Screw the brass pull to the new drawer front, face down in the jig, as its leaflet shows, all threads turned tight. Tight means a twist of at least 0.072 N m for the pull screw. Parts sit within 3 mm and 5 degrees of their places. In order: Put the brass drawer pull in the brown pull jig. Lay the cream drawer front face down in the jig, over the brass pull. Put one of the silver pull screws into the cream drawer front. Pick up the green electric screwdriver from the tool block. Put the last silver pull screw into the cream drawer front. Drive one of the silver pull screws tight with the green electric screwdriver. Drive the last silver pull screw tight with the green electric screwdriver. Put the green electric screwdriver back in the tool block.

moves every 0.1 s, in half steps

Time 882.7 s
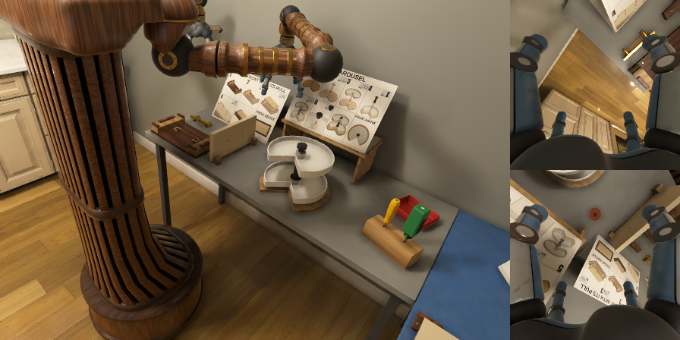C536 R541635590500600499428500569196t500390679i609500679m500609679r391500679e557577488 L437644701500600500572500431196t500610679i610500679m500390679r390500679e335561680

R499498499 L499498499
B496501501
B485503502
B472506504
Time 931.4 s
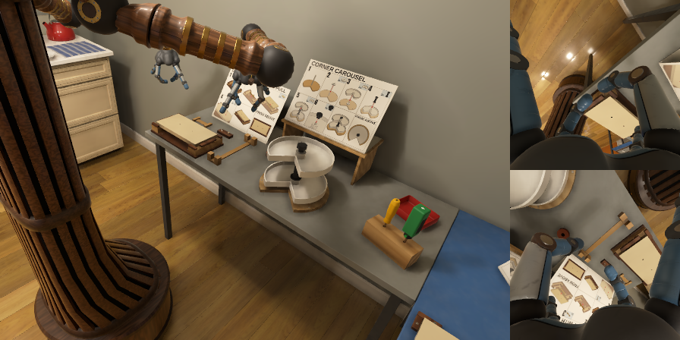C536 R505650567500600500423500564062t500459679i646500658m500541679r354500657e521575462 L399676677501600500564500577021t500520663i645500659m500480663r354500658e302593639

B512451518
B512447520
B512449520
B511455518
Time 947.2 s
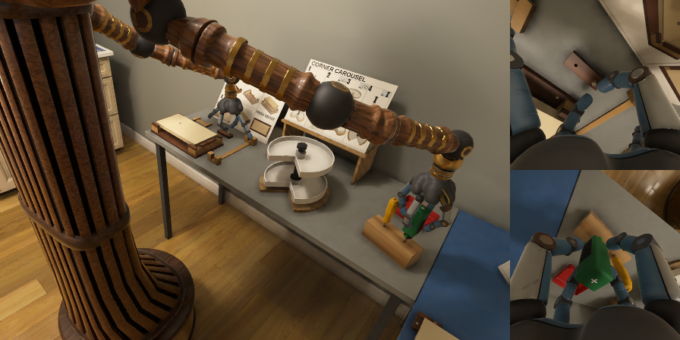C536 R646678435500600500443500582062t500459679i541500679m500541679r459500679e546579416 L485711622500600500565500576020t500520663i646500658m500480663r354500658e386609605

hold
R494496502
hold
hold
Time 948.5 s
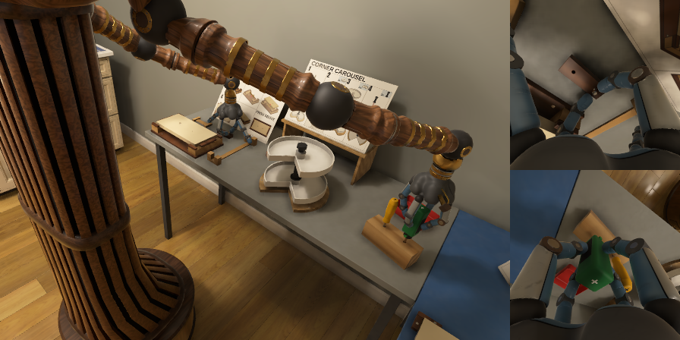C536 R646678435500600500443500582042t500469679i530500680m500531679r469500679e546579416 L485718623500600500565500576020t500520663i646500658m500480663r354500658e389610603

Rt500499500m500494500r505500500 L497504499
Rm500499500r505500500
Rt500506498i491500497m500493497r506500498
Rt500515494i479500491m500482491r517501491
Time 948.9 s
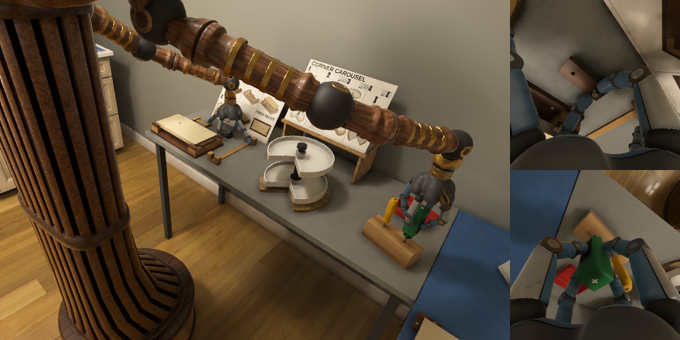C536 R646678435500600500443500582038t500470679i530500680m500528679r472499679e546579416 L485719623500600500565500576020t500520663i646500658m500480663r354500658e389611602

Rt500518492i474500487m500476487r522501487 Lt500497500m500503500
Rr522500487 Lt500495500m500505500
hold
Rt500516492i475499487m500476487r522500488 Lt500495500m500505500
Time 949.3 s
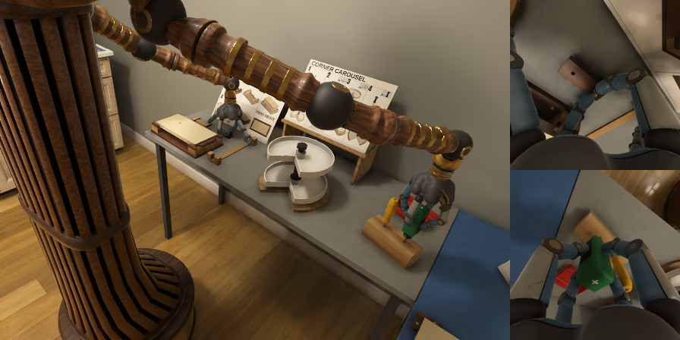C536 R646679435499600500443500582036t500471679i529501679m500527679r473500678e546579416 L485719623500600500565500576011t500515663i646500658m500485663r354500658e389611602

Ri474499486m500476486r523500487 Lt500495500m500505500
Rm500475486 Lt500495500m500505500
Rt500517491i473499485r524500486 Lt500500499m500501500
Rt500518491m500474485 Lt500499498i496500503m500502497r503500503
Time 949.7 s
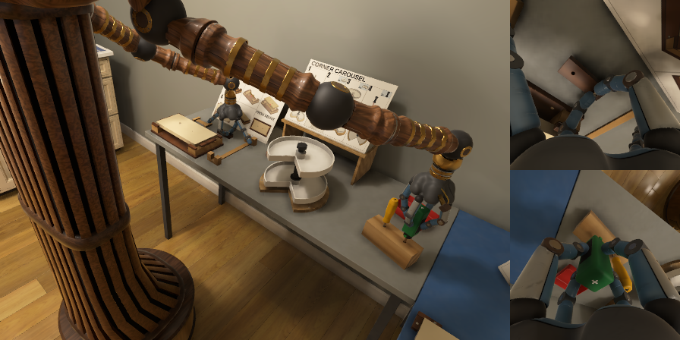C536 R646679435499600500443500582036t500471679i528501679m500527679r473500678e546579416 L485719623500600500565500576006t500512663i646500658m500487663r354500658e389611602

Ri472500485r525500486 Li493500506r505500505
Rt500518490i471500484m500473484r526500485 L497492499t500497499i492500506m500504498r506500505
Rt500519490 L496482498i493500506r505500504
Ri470499483m500472484 L497472499i493500505r502500502
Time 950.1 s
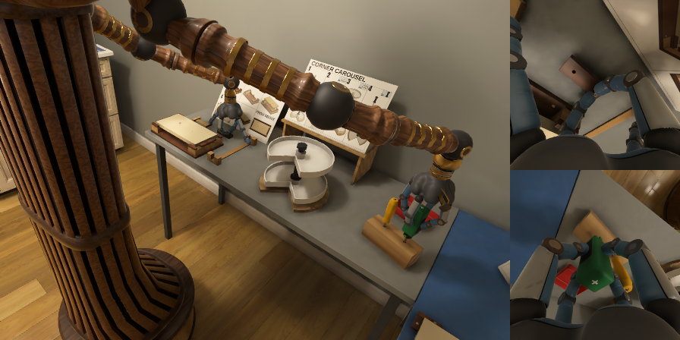C536 R646679435499600500443500582036t500471678i528501679m500527679r473500678e546579416 L485717622500600500565500576005t500512663i637500665m500487663r363500666e388610603

Rm500471483r527501484 L497468499
Rt500520489i469499482r528501483 L497472499
Rm500470482 L497480499i498500501r500500499
Rt500521489i468499481r529501483 L497488499
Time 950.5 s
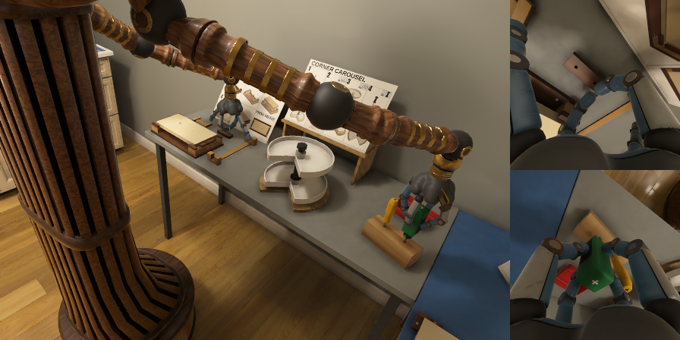C536 R646679435499600500443500582036t500472678i528501679m500527679r473500678e546579416 L485712623500600501565499576005t500512663i632500668m500488663r363500665e386609605

Rm500469482 Li499500501r502500501
Ri467499480m500469481r530501482 Lr505500504
hold
L496496498
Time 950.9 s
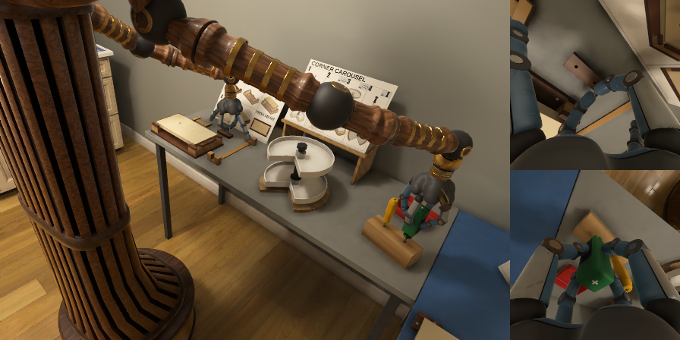C536 R646679435499600500443500582036t500472678i528501679m500527679r473500678e546579416 L485711623500600500565500576005t500512663i632500668m500488663r367500668e386609605

R494486499 L487488495
R494474499 L474476491r500500499
R494454499 L459460482
R496438501 L443448473r500500499e443494526
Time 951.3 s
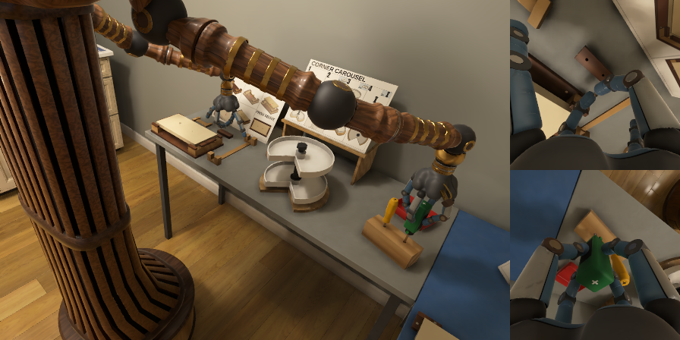C536 R646673435500600500443500582036t500472678i528501679m500527679r473500678e546577413 L479705620500600501565499576005t500512663i632500669m500488663r368500668e379609608

R494430499 L431452469e432494524
R494428499 L422460466e429502517
R496422501 L415476461497498502500e426510509
R493416500e505458489 L412488458
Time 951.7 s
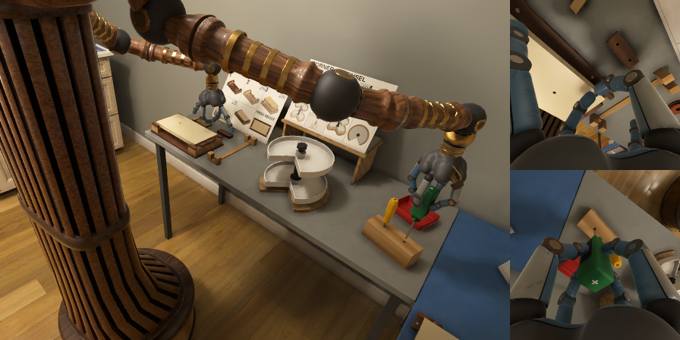C536 R645657435500600500443500582036t500472678i528501679m500527679r473500678e545570407 L462698612501600501564499577005t500512663i632500669m500488663r368500668e360609613

R491404501e503448486 L410494457
R487394502e498448482 L412494458
R482392502e500448486 L423500465
R477398508 L439506474
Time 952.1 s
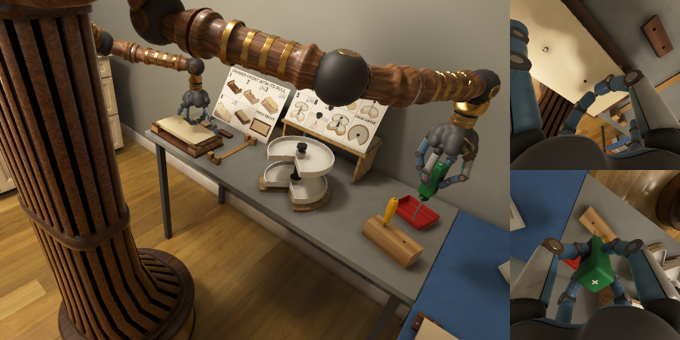C536 R643635435500600500444501583036t500472678i528501679m500527679r473500678e544558400 L444697604501600501564499577005t500512663i632500669m500488663r368500668e341612612

R462418523501498502500 L463514484
R445444537501496502500 L483518492
R427470552501494502500e479488466 L493516497
R410486563501492502500e480496467 L496510498
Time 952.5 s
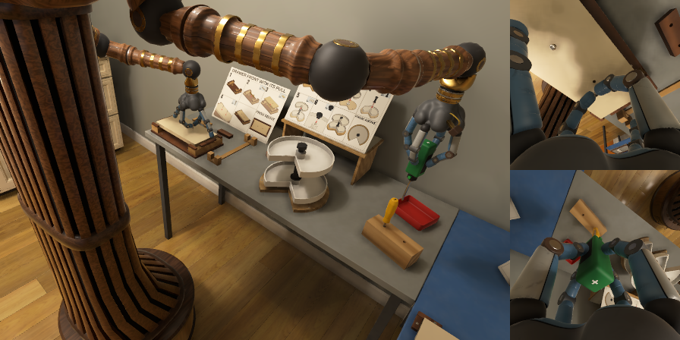C536 R630625445500600500441501580036t500472678i528501679m500527679r473500678e540552392 L441700602500600500564500577005t500512663i632500669m500488663r368500668e338614610

R400492570501492502500e480500470 L496504498
R400494573501492502500e487500480
R400496573501492502500e492502488
R400496573502492503500e497504495
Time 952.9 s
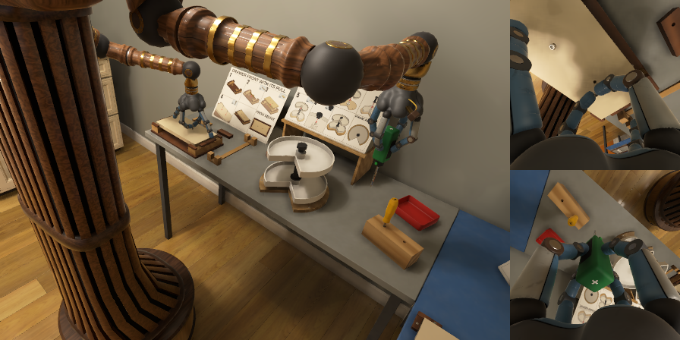C536 R608624461501600499436501577036t500472678i528501679m500527679r473500678e535551386 L441701602500600500564500577005t500512663i632500668m500488663r368500668e338615610

R401494572502492503500t499521488i467500480r529501483e497506499
R401496572501492502500e504506507
R401496572501492502500e509506513
R400498573502492503500e512512518
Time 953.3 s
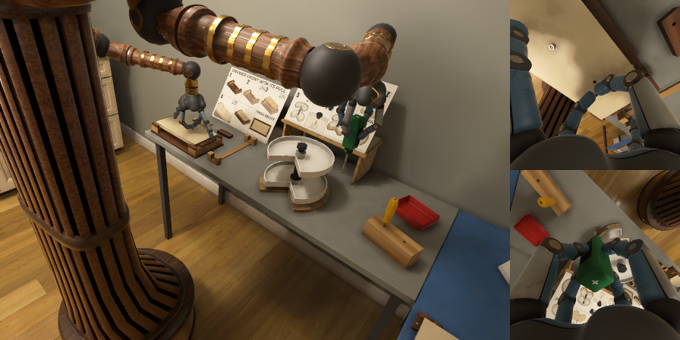C536 R587624477501600499432501573035t500472678i528501679m500527679r473500678e535552385 L441701602500600500564500577005t500512663i632500669m500488663r368500668e338614610

R401492574501490502500e517504525
R400498573501490502500e521506531
R401496572501492502500e525500536
R400496573502492503500e527506544
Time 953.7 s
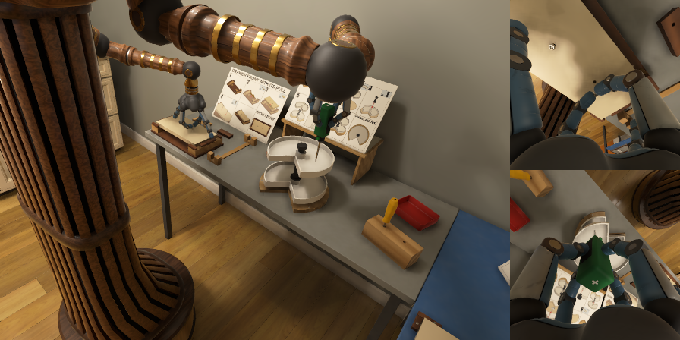C536 R566624493501600500427501568035t500472678i528501679m500527679r473500678e539552390 L441701602500600500564500577005t500512663i632500669m500488663r368500668e338614610

R402494573502492503500e531504554
R403496575501494502500e535504563 L497500499
R405500577e538508574
R407502580501498502500e538512585
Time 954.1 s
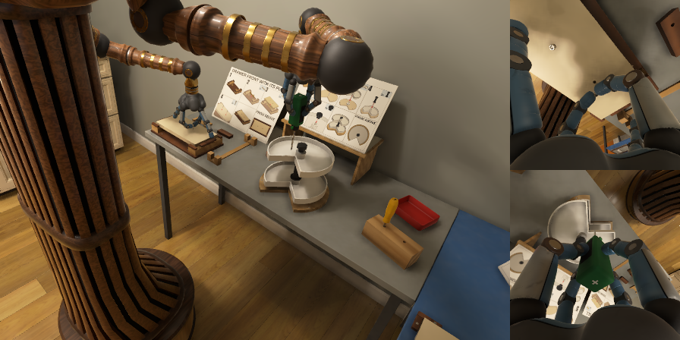C536 R546624509501600500425501566035t500472678i528501679m500527679r473500678e546552403 L441701602500600500564500577005t500512663i632500669m500488663r368500668e338614610

R411506582e538514595
R413504583e536510599
R415504577e530512598
R423504569e523512595
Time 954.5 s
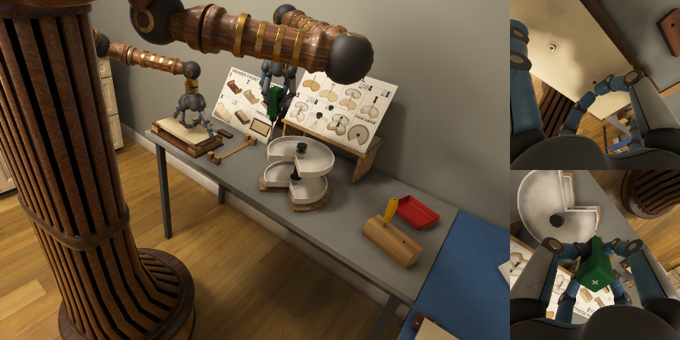C536 R527626527501600500424501565035t500472678i528501679m500527679r473500678e553555424 L441701602500600500564500577005t500512663i632500668m500488663r368500668e338614610

R441502552
R462500533
R480498513
hold
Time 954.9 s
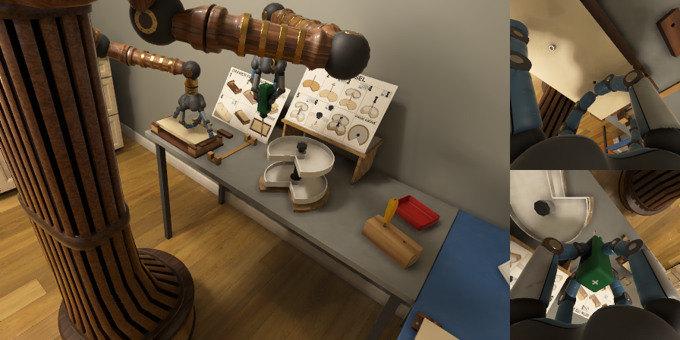C536 R521627534500600500424500565035t500472678i528501679m500527679r473500678e556556435 L441701602500600500564500577005t500512663i632500668m500488663r368500668e338614610

Rt499521488r529502483
hold
hold
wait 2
L497500499
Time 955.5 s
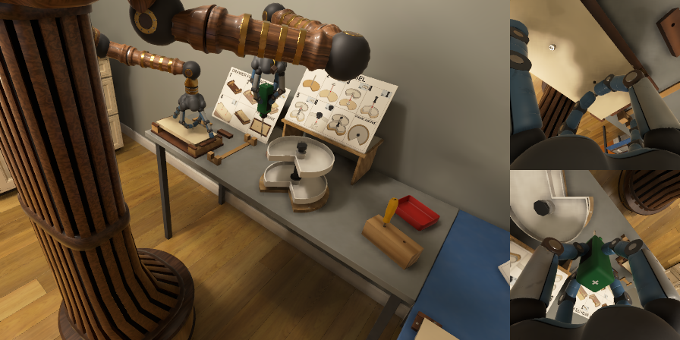C536 R521627534500600500424500565035t500472678i528501679m500527679r473500678e555556435 L441701602500600500564500577005t500512663i632500669m500488663r368500668e338614610

R497496499
Rt499521488
Rt499521488
Rt499521488
Rt499521488 L496500501
Rt499521488 L497504502
Rt499521488r529502483 L497508502
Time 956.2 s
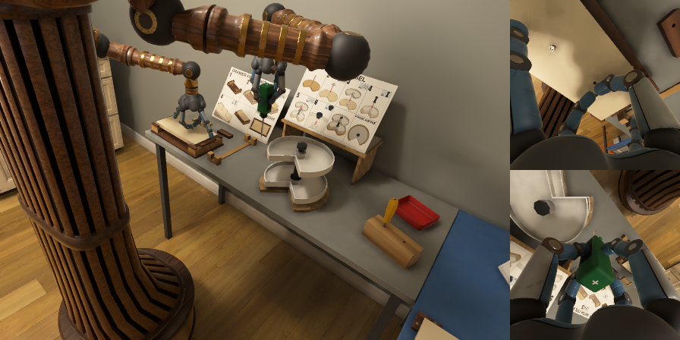C536 R521627534500600500424500565035t500472678i528501679m500527679r473500678e555556435 L441702602500600500564500577005t500512663i632500669m500488663r368500668e338615610

Rt499521488 L496512501
Rt499521489 L496514501
Rt499521489 L496514501
Rt499521489 L497514499
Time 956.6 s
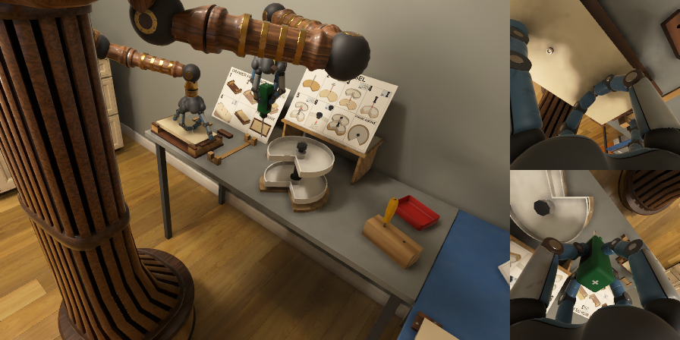C536 R521627534500600500424500565035t500472678i528501679m500527679r473500678e555556435 L440705603500600500564500577005t500512663i632500669m500488663r368500668e338616609

Rt499521488 L497514499
Rt499521488 L497510499
Rt499521488
Rt499521489
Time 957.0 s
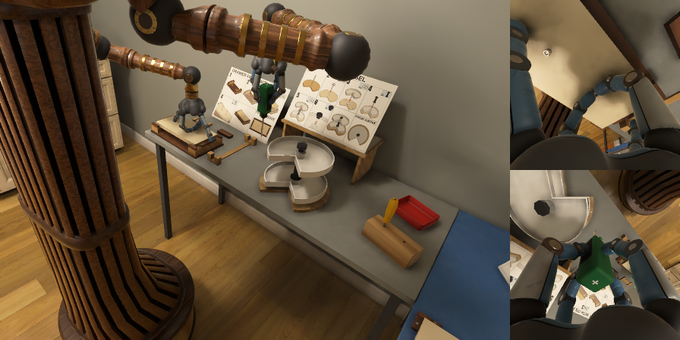C536 R521627534500600500424500565035t500472678i528501679m500527679r473500678e555556435 L441707603499600501564500577005t500512663i633500668m500488663r368500668e339616609

Rt499521489
Rt499521489
Rt499521488 Lt500499499m500501499
Rt499521488 Lt500499500i500501500m500501500
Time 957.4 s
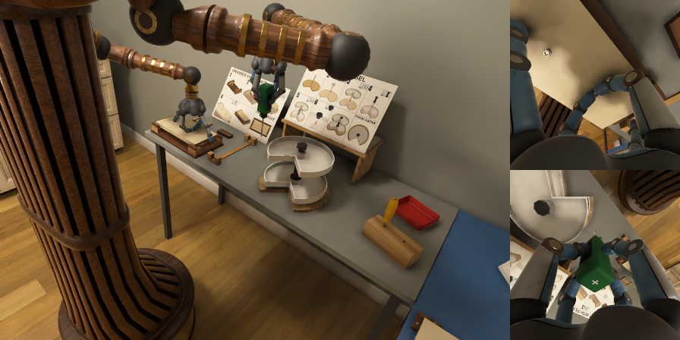C536 R521627534500600500424500565035t500472678i528501679m500527679r473500678e555556435 L440707603499600501564500577005t500512663i633500668m500487663r368500668e339616609

Rt499521489 Lt500501500i500501500m500499500
Rt499521489 L497500499t500502500i500500501m500498500
Rt499521489 Lt500503499m500497499
Rt499521489 Lt500503500i499500500m500497500
